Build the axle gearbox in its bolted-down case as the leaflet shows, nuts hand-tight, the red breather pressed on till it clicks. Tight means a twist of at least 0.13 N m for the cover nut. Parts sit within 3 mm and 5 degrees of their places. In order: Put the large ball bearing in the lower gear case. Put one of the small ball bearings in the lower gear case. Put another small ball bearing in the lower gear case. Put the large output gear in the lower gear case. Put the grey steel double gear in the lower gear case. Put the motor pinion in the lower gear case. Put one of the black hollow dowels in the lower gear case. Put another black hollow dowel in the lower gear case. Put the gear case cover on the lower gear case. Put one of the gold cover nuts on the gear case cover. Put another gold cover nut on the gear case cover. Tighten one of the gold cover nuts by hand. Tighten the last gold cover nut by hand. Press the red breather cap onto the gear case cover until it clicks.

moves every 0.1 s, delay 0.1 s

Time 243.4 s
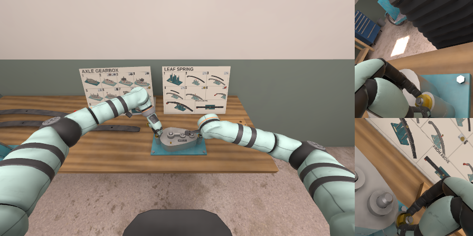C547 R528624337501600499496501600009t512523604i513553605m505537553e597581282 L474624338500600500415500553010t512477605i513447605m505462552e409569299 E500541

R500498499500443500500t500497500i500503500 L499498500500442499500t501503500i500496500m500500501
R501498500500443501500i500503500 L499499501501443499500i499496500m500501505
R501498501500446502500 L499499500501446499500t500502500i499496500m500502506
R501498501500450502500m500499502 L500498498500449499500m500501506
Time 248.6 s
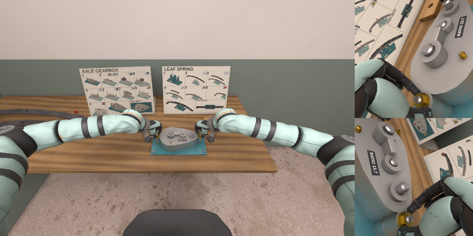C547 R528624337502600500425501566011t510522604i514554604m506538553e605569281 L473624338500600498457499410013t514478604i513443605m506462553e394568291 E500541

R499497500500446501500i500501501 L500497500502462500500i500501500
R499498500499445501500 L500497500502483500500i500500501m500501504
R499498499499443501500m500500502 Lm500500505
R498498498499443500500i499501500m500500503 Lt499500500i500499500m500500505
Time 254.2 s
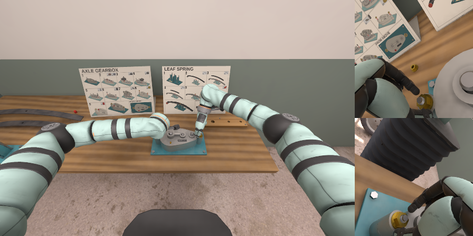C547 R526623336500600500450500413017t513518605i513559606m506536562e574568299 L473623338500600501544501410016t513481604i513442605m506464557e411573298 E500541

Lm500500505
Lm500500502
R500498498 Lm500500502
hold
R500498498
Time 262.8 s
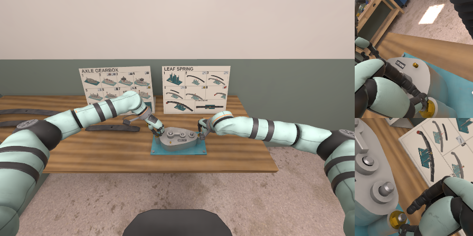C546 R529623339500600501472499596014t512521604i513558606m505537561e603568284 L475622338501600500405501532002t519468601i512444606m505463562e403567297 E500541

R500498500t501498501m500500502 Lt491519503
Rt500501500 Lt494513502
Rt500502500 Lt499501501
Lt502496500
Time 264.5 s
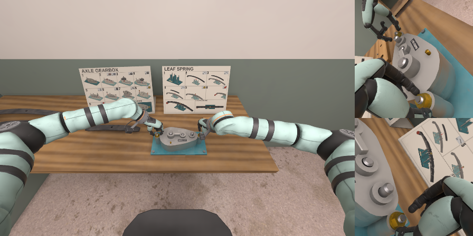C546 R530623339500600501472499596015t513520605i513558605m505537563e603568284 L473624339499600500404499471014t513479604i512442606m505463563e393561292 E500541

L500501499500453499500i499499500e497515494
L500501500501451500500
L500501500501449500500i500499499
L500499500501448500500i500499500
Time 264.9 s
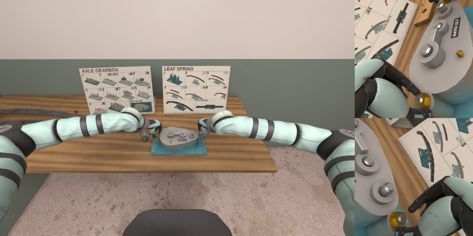C547 R529623339500600501472499596015t513520605i513558605m505537563e603568283 L473624338500600499449499414014t513479604i512441606m505464563e394568291 E500541

L500498499501450500500
L501498499502466501500
L501497499501486501500
L500498499
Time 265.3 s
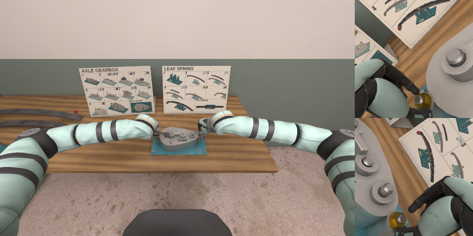C547 R529623338500600501472499596015t513520605i513558605m505537563e603568283 L473624339501600500506500400014t513479604i512441606m505464563e402573294 E500541

hold
hold
hold
Lt500496500i500508500
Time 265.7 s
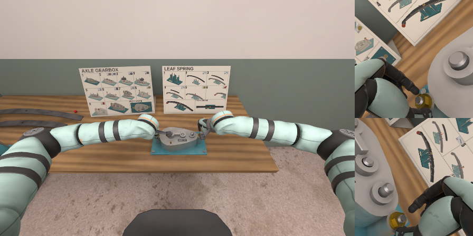C547 R530623338500600501472499596015t513520605i513558605m505537563e603568283 L473624339500600500507500400014t513479604i512441606m505464563e402573294 E500541

hold
Lt500496500i500509500
Lt500501500i500507500
Lt500494498i501511497m500500499
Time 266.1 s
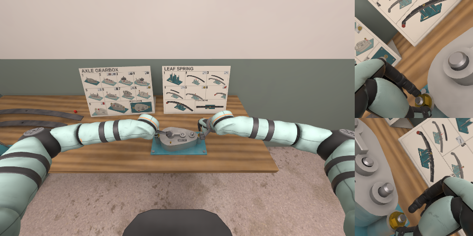C547 R529623338500600501472499596015t513520605i513558605m505537563e603568283 L473624339500600500507500400009t513477605i512447607m505464563e402573294 E500541

Lm500500498
Lt501491498i502512496
Lt501491498i502511496m500500498
Lt501490498i502512496
Lt500489498i502513496m500500498
Lt501488497i503514495
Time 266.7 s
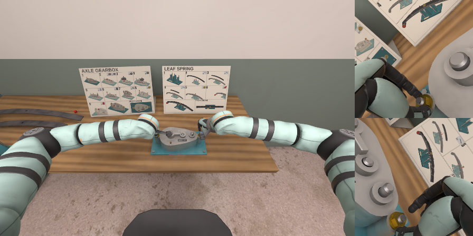C547 R529623338500600501472499596015t513520605i513558605m505537563e603568283 L473624339500600500507500400006t513475604i514451606m505463559e402573294 E500541

Lt501487496i503515494
Lt501486496i503516494m500500499
L500500498500500500500t501485495i502517493
Lt501484495i502518493m500500499
Lt501483494i502519492
L501500498500503500500t502482494i502520492m500500499
L501500498500510500500t502481494i501521491
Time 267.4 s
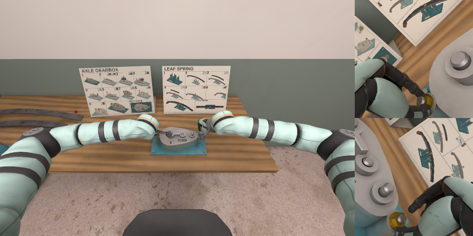C547 R529623338500600501472499596015t513520605i513558605m505537563e603568283 L473624339500600501506501400005t513475604i515451606m505463558e402573294 E500541

L500500498499518500500t503480493i504522491m500500499
L500500498499527500500t503479492i505523490
L500500498500533500500t502478492i505524489m500500499
L501501498500535500500t500477491i505525488
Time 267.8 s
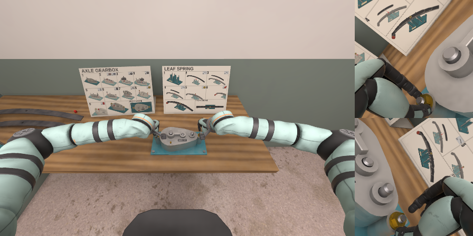C547 R530623338500600501472499596015t513520605i513558605m505537563e603568283 L473624339500600500475500403005t516474604i513451606m505463557e396570291 E500541

L501501498499535500500i505526487m500500499
L501501497499535500500t497476490i505527487
L501501497500529500500t497475490i506528486e496486501
L501500497500516499500t496475489i506529485m500500499
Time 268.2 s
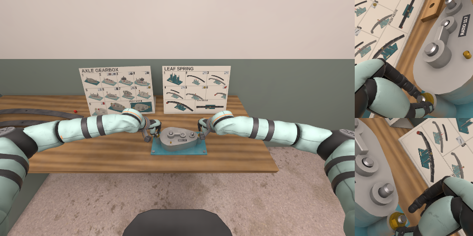C547 R530623338500600501472499596015t513520605i513558605m505537563e603568283 L473624339499600501431500428004t519474604i513451606m505463556e392564290 E500541

Lt494474488i506530484
Lt493473488i506531483
hold
Lt496483494i504521491
Lt499497499i501504499
L501499497t500501500i500499500
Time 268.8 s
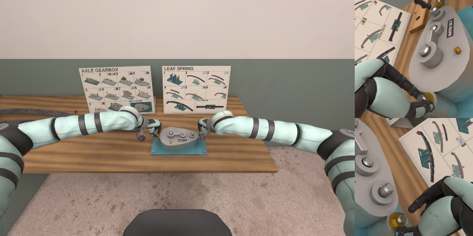C547 R530623338500600501472499596015t513520605i513558605m505537563e603568283 L473624339500600501425501434004t521474604i513451606m505463555e391563290 E500541

Lt500501500i500499500
L502498497t499502500i500499500
Lt499503500i500499500
L501498498t497507500i500492498m500500502
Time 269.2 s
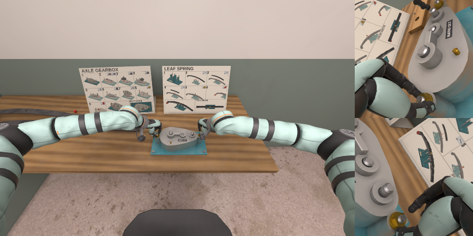C547 R530623338500600501472499596015t513520605i513558605m505537563e603568283 L473623339500600500425500434008t521476604i513447607m505463555e391563290 E500541

L500498499t495506500i500491497
Lt494503500i500493498
Lt495500500i500498500m500500502
Li500502501m500500505
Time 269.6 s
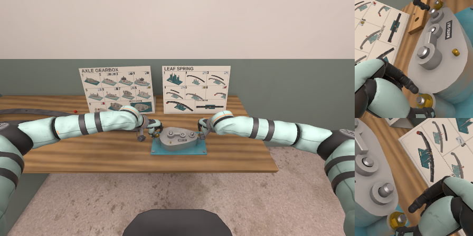C547 R530623338500600501472499596015t513520605i513558605m505537563e603568283 L473623339500600500425500434017t515481604i513439605m505463557e391563290 E500541

R499500498500491500500t500501500
R496502495499469499500 Lm500500502
R495503493499453499500 Lt499500500m500500501
R497501496499449501500 Lm500500501
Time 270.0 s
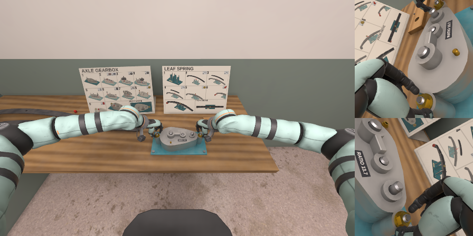C547 R528624337501600500436501577015t513520605i513558605m505537563e605565283 L473623339500600500425500434015t513480604i513441605m505463561e391563290 E500541

R500498500500450501500
R498498499500449501500
R496498497500446500500
R497499497500444500500i500503501
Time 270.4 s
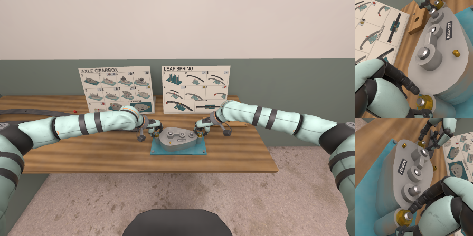C547 R528624337501600500400501510014t513521605i513557605m505537563e600564286 L473623339500600500425500434015t513480604i513441605m505463562e391563290 E500541

R498499498499447501500
R499499498499467500500
R500499499500488499500
Ri500499500
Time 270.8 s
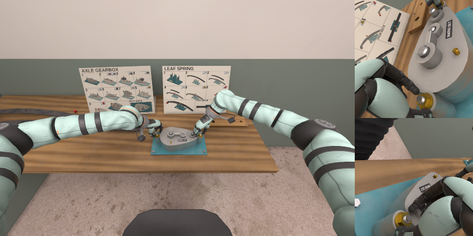C547 R528624337500600500408500460015t513521605i513559605m505537563e591567292 L473623338500600500425500434015t513480604i513441605m505463562e392563290 E500541

hold
R501499498
hold
Rt500506500i500495500
hold
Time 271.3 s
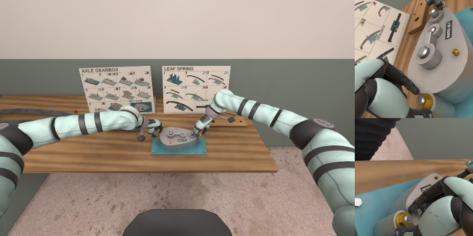C547 R528624337500600500409500460014t513521605i513558605m505537563e591567292 L473623339500600500425500434015t513480604i513441605m505463562e391563290 E500541

Ri500494500
Rt500500499i501494500
Ri501494500
Rt500502500i500497500
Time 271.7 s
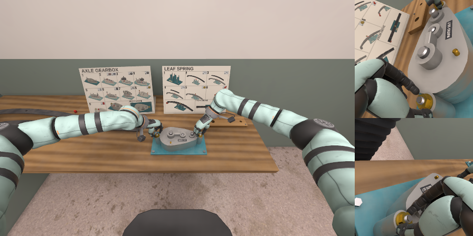C547 R528624337500600500409500460008t513524605i513552606m505537563e591567292 L473623339500600500425500434015t513480604i513441605m505463562e391563290 E500541

Rt501510498i501492497m500500499
Rt501512497i501491496m500500497
Rt501513496i502490496
Rt501513496i502489496m500500497
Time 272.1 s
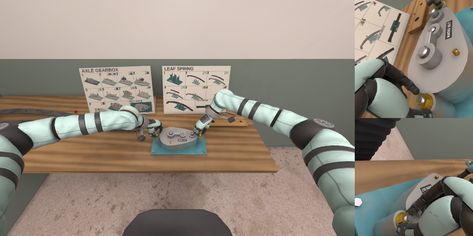C547 R528624337500600500409500460006t513525604i513550605m505537560e591567292 L473623339500600500425500434015t513480604i513441605m505463562e391563290 E500541

Rt501514496i502488496
Rt501514496i502487496m500500498
Rt501516495i502486495
hold
Rt501518494i502484494m500500499
Rt501519493i503483493
hold
Rt502521493i504481492m500500499
R500499499500501500500t502522492
Rt502523491i504480491m500500499
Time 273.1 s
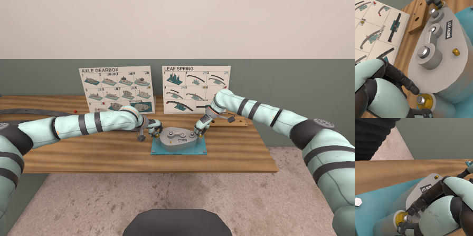C547 R528624337500600500408500460005t513526604i513549605m505537557e591567292 L473623339500600500425500434015t513480604i513441605m505463562e391563290 E500541

R500499499500509500500t502524490i504479490m500500499
R500499499500523500500t502525490i504478489
R500499499500532500500
R500499499500534500500t504527489i503477489m500500499
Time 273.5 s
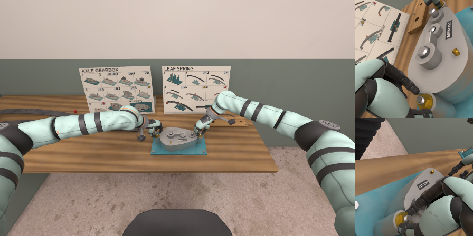C547 R528624337501600500402500482004t510526604i515549605m505537556e597567288 L473623339500600500425500434015t513480604i513441605m505463562e391563290 E500541

R501499499501534500500t507528488i503476488
R501500500501534500500t510529487m500500499
R501500501500526500500t512529487i503474487
R501499501500512500500t514530486i504474486m500500499
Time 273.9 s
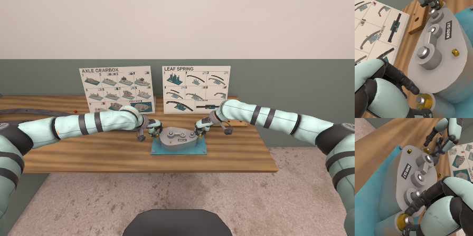C546 R528624337500600500405500532003t505527603i515549605m505537555e604563285 L473623339500600500425500434015t513480604i513441605m505463562e392563291 E500541

Rt516531485
R502499500501501500500t517532484i504474485
Rt517533483i504473484m500500499
Rt518534482i505472483
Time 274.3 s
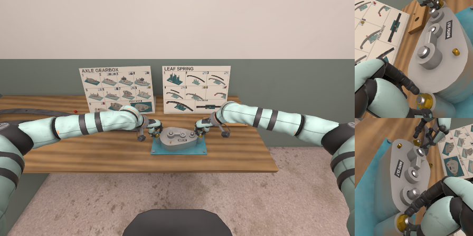C547 R527624337499600500407499538003t504528603i515548605m505537554e604563284 L473623339500600500425500434015t513480604i513441605m505463562e392563291 E500541

Rt510518494i501485493
Rt500499500i499500500m500500501
R501498501i500501500
R502497502t501499500i501502500
Rt502499500i501502500
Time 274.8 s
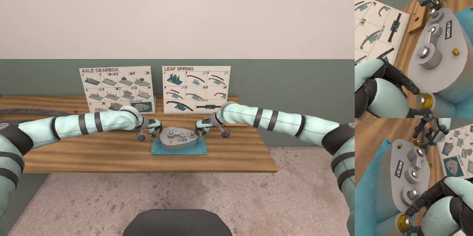C547 R528624337500600500407500538006t503525603i514551605m505537555e604562284 L473623339500600500425500434015t513480604i513441605m505463562e392563291 E500541

R501497499t501497500i501501500
Rt504493501i500507500m500499503 L500498498
Rt506495501i499508500m500500505
Rt506497501i498506500m500500505
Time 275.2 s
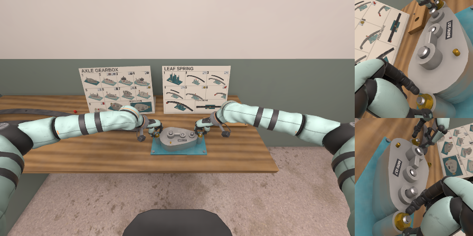C547 R528623337500600500407500538012t506521604i515555605m505537556e604562284 L473623339500600500425500434015t513480604i513441605m505463562e391563290 E500541

Rt505499500i498502500m500500504
Rt503500500m500500503
R500493499t502500500 L500492499
R500482499499501500500i500499500 L499481499499499500500
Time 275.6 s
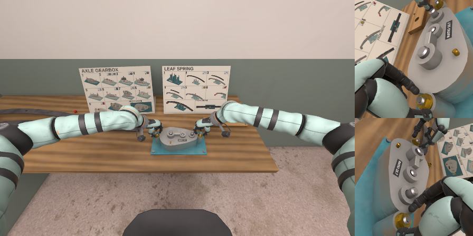C547 R528623337500600500407500538016t512520604i513559605m505537561e604561284 L473623339500600500425500434015t513480604i513441605m505463562e391562290 E500541

R503477499497507501500 L493475499497493497500
R509478499493515503500e508482496 L485474498493485492500
R515481498491520505500 L475478497491480489500
R520485497490522506500 L469482496492479488500
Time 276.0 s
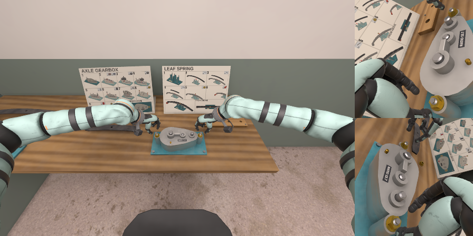C547 R530614337496600493415500552015t512520604i513559605m505537562e608554282 L469613338509599493436500423015t513480604i513441605m505463562e385556286 E500541

R523487497491522507500 L466484496492479487500
R524488498492522508500 L465485496493479487500
R525489497492522508500 L465486495495479486500
R525489496493522509500 L465486495496479486500
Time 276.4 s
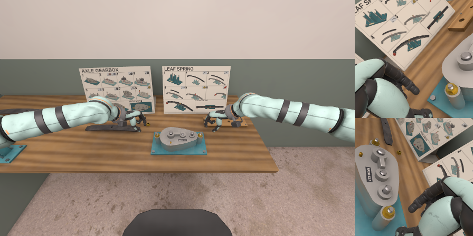C547 R540609336480597484437500578015t512520604i513559605m505537562e616550273 L454606337531594489464501407015t513480604i513441605m505463562e374551273 E500541

R525489496494522509500 L466486495497479486500
R525489496495522510500 L466486494498479485500
R525489496496522510500 L466486494499479485500
R524489496496522510500 L467487494500480486500
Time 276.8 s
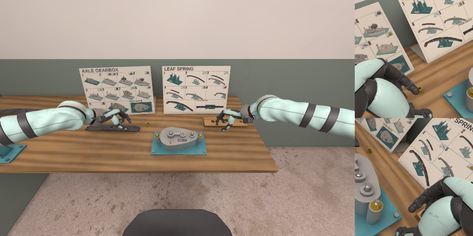C547 R551604334461591487467500594015t512520604i513559605m505537562e623545262 L439600336554584498497500400015t513480604i513441605m505463562e366545258 E500541

R525489496497522511500 L475490496501485489500
R525489495499522511500 L489495498501493495500
R525490495499522511500 L498498499
R524490495500522511500
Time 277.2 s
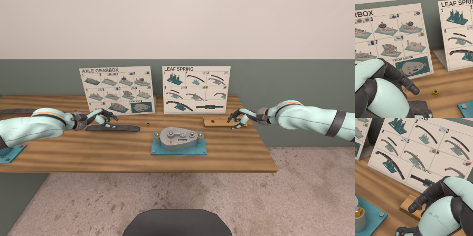C546 R561600333444583500501500600015t512520604i513559605m505537562e627540251 L431597336564577509515500401015t513480604i513441605m505463562e364541252 E500541

R518492496501517509500
hold
R501498499500502501500
hold
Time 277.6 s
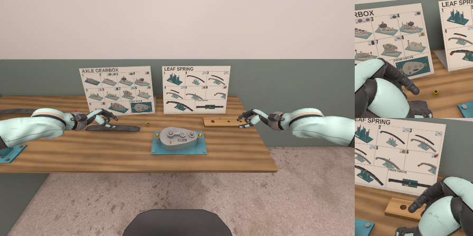C546 R567597332437577513520500598015t512520604i513559605m505537562e628538246 L431597336563577509514500401015t513480604i513441605m505463562e364542252 E500541

hold
hold
B501503500
B504511500
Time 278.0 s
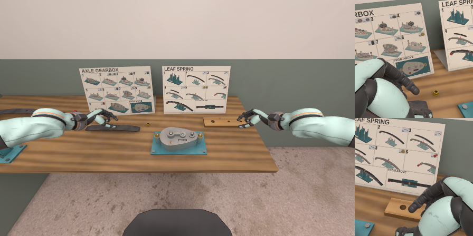C546 R567597332437577513520500598015t512520604i513559605m505537562e628538246 L431597336563577509514500401015t513480604i513441605m505463562e364541252 E500541

B509521500
B514532500
B517542499
B520549499
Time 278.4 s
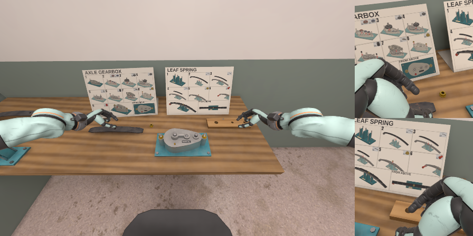C546 R566597333437576513520500598015t512520604i513559605m505537562e623539248 L430597336563577510515500401015t513480604i513441605m505463562e359542254 E500541

B523554499
B524557499
B524558499
B523557499
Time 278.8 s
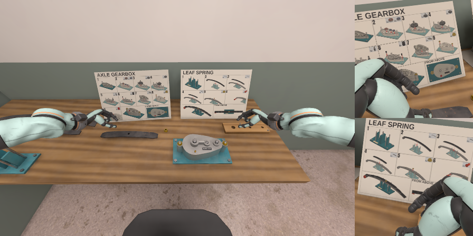C547 R567597332437577513520500598015t512520604i513559605m505537562e625538247 L431597336563577509514500401015t513480604i513441605m505463562e361542254 E500541

B522553499
B520547500
R502499498 B516539500
B512530499
